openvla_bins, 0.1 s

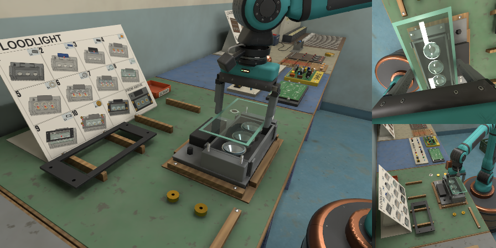R 128 -22 587, -4 88 47, -85 -27 44, 105. Camera 388, 4 -88 -47

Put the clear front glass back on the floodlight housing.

133 127 137 128 128 128 221
